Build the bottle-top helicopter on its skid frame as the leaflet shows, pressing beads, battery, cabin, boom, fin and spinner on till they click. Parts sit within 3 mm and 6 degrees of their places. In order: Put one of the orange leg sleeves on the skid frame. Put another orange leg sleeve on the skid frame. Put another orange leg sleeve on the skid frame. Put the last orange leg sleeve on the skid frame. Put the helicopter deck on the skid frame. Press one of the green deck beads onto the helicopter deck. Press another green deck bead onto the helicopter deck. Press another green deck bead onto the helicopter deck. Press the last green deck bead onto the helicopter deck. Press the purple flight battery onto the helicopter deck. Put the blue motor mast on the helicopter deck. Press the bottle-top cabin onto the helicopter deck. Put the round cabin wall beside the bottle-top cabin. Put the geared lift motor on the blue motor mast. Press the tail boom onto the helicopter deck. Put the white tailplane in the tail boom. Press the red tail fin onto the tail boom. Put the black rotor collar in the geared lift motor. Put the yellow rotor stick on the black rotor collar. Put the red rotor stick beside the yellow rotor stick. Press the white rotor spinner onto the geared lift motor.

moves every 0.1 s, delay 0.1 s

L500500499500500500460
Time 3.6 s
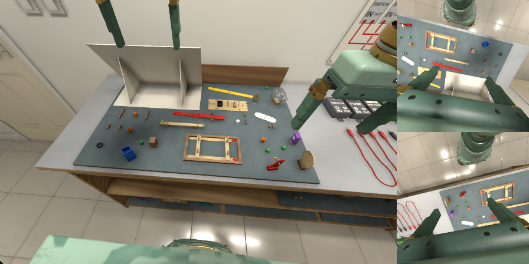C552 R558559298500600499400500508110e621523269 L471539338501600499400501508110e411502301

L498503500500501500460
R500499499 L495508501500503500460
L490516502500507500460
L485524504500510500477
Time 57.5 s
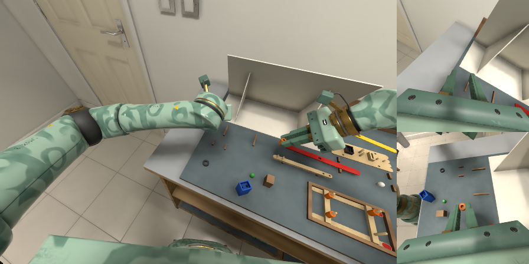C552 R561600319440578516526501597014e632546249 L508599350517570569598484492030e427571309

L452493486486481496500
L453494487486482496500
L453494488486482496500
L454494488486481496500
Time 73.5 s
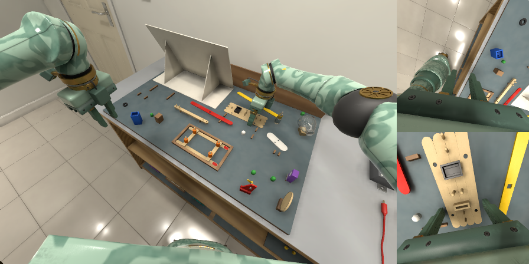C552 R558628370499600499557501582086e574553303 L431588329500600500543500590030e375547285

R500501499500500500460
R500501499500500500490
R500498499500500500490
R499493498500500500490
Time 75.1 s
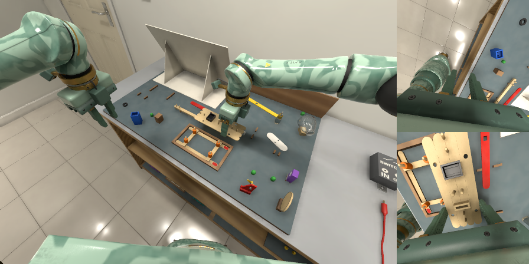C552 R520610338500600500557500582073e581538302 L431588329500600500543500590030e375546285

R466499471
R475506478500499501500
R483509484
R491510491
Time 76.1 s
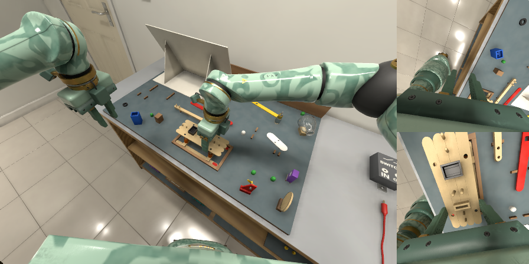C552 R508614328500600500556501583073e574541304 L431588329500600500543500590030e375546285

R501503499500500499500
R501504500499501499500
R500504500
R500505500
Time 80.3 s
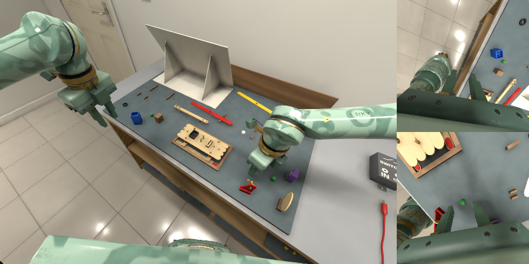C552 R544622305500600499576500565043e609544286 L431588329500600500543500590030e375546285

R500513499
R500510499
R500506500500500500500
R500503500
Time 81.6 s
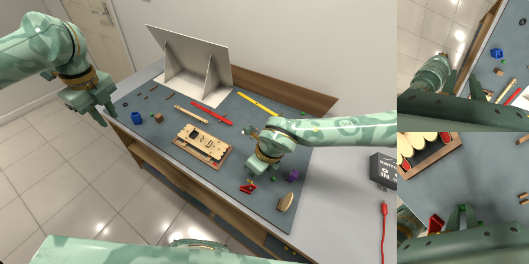C552 R544628305500600499576500565014e609547286 L431588329500600500543500590030e375546285

R500491500
R496484503500501500500
R490477507500503500500
R482474515500505500500
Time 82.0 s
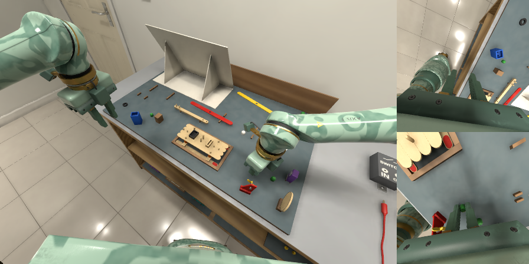C552 R542621306500600500577500563014e608544287 L431588329500600500543500590030e375546285

R471475524500508500500
R464478530500511500500
R460483532500512500500
R459487533500512500500
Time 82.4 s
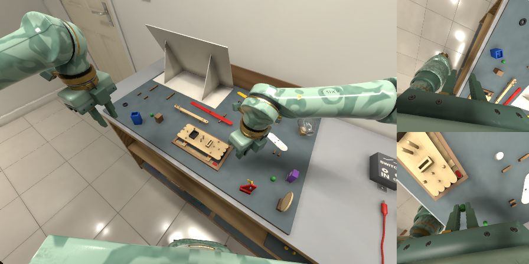C552 R530613316501600499585500553014e599541294 L431588329500600500543500590030e375546285

R459489534501512501500
R459491534501512501500
R458493534501512500500
R459496534501512500500
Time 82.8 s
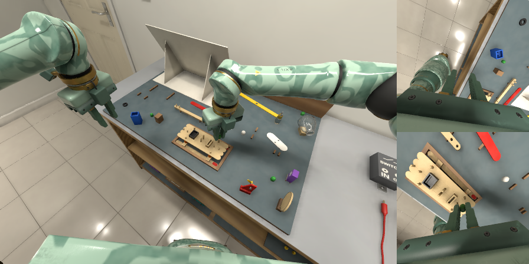C552 R510608333501600498594500535014e574541304 L431588329500600500543500590030e375546285

R460499534502512500500
R466504529502511500500
R474509522501508501500
R483512514501505501500
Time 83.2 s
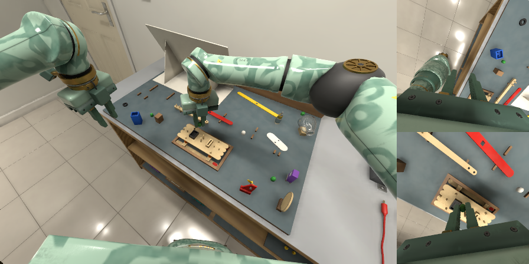C552 R496609344501600498598500521014e558542306 L431588329500600500543500590030e375546285

R492512508
R499509503501501500500
R501504501
hold
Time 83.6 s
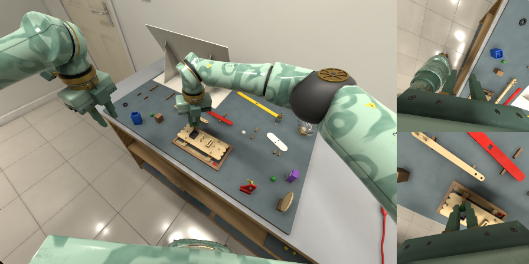C552 R492613347500600499598501518014e550546305 L431588329500600500543500590030e375546285

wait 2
R500502500
R501504500501500500500
R501505500
R501504500
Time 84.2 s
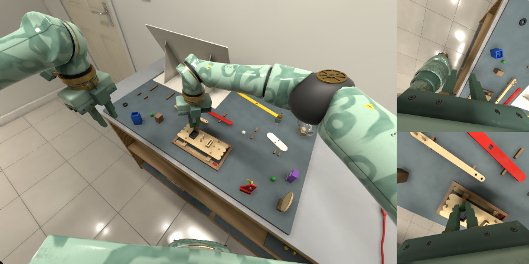C552 R492614347500600499598500518014e550547305 L431588329500600500543500590030e375546285

R500504500
R500505499
R500505499
R500504500
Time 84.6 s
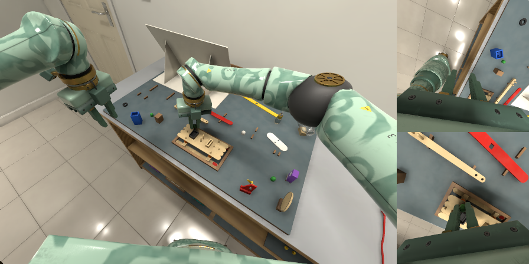C552 R493617347500600500598500518014e550548305 L431588329500600500543500590030e375546285

R500504500
R500504500
R500504499
R500503499
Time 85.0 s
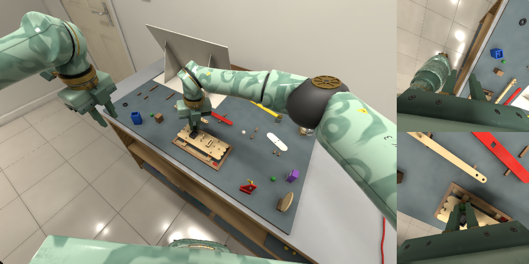C552 R493619347500600500598500518014e550549305 L431588329500600500543500590030e375546285

R500504499
R501506499
R501507499
R501509499
R500509500
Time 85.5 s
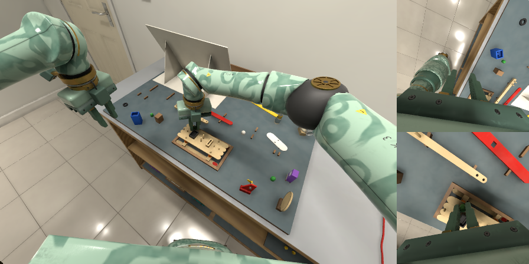C552 R493619347499600500598500518014e550550305 L431588329500600500543500590030e375547286

R500511500
R500500500
hold
hold
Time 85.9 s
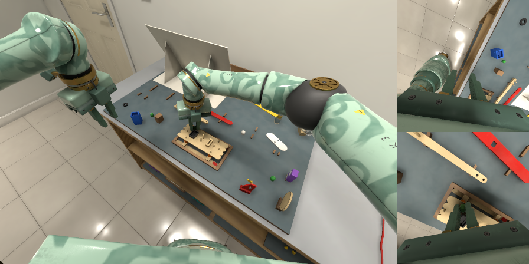C552 R493619347500600500598500518014e550549305 L431588329500600500543500590030e375547285

hold
hold
hold
R500500500500500500511
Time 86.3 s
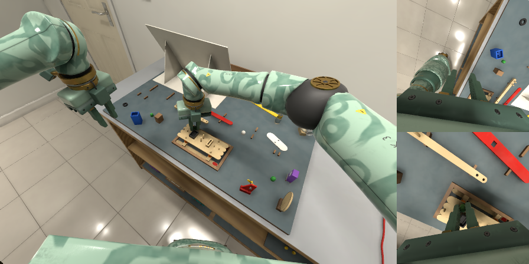C552 R492619347500600500598500518014e550549305 L431588329500600500543500590030e375546285

hold
hold
R500500499
R500496499
R501490499
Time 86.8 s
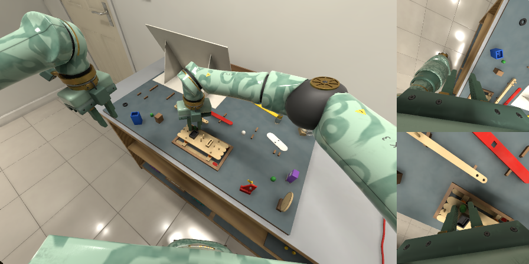C552 R492619347500600500598500518025e550549305 L431588329500600500543500590030e375546285

R501481500
R500472500
R511470503501501500500
R532477508503504500500
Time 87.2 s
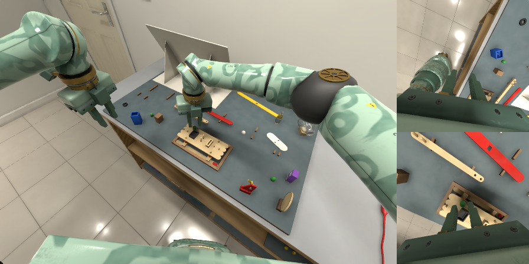C552 R493610347500600500598500518025e553543306 L431588329500600500543500590030e375546285

R549486511504506500500
R555494512504506500500
R555498513505507500500
R554501513505507500500
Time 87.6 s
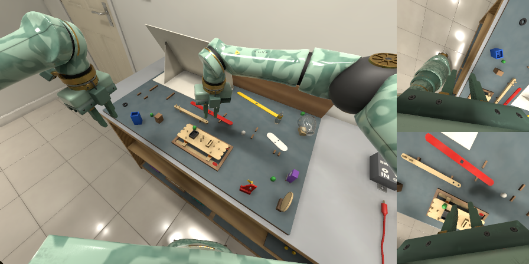C552 R513605352500600506600500509025e572540304 L431588329500600500543500590030e374546285

R556502513505507500500
R556502512504507500500
R555502512504507500500
R555502513505506500500
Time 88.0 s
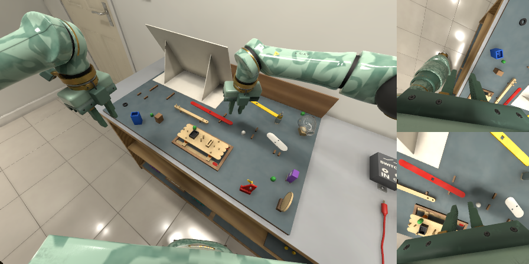C552 R536606358500599513600500499025e589540299 L431588329500600500543500590030e375546285

R556502513505506499500
R555501512505507499500
R555501512505507499500
R556501513505507499500
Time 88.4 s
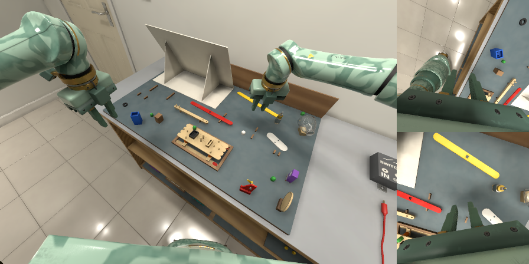C552 R560607364502598520599500489025e600541293 L431588329500600500543500590030e375546285

R556502513505507499500
R556502512505507499500
R556502512505507498500
R556503512506507498500
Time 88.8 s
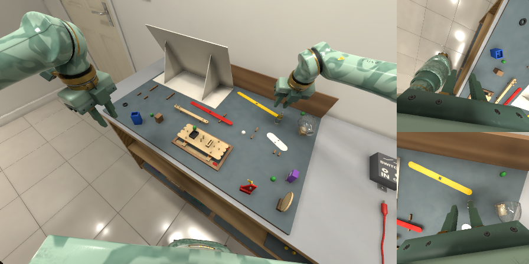C552 R581608369505596526598500480025e606543289 L431588329500600500543500590030e375546285

R553506512505506498500
R552509511505506498500
R543512510504505498500
R532516507503504499500
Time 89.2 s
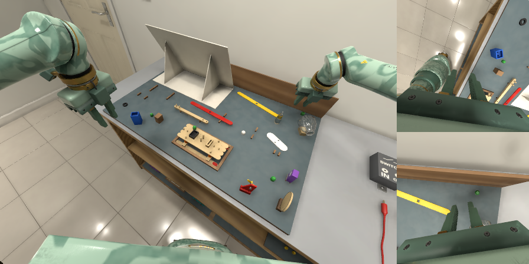C552 R607611375511594533595500470025e608547286 L431588329500600500543500590030e375546285

R519515505502503499500
R509512502
R503508500
R500503500501500500500
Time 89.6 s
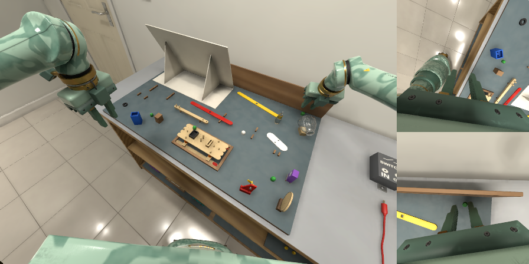C552 R614617377513593534594499467025e607550287 L431588329500600500543500590030e375546285

hold
hold
hold
hold
R501503500500500500504
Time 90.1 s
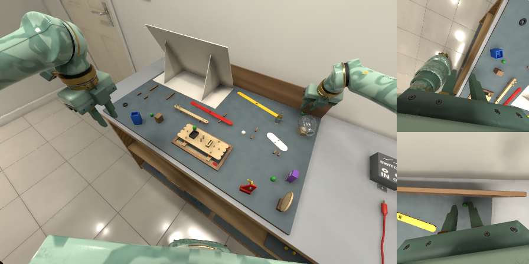C552 R614618377513593535594500467025e607551287 L431588329500600500543500590030e375546285

R502508500
R501513501501500501500
R501515501
R501514500
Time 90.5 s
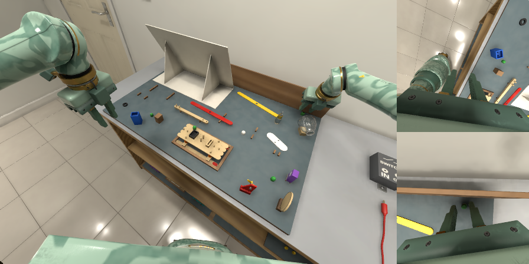C552 R615622377512593535594501466029e606553287 L431588329500600500543500590030e375546285

R500512500
R500508500
R500505499
hold
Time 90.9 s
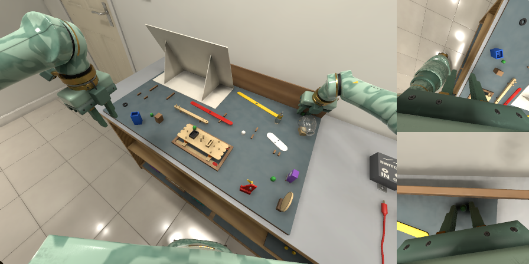C552 R615627377512593535594501467029e604556288 L431588329500600500543500590030e375546285

hold
R500499500
hold
R499499500500500500471
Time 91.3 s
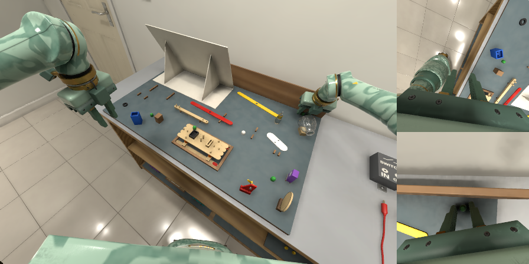C552 R615627377512593535594501467029e604556288 L431588329500600500543500590030e375546285

hold
hold
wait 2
R500493499
R499485499
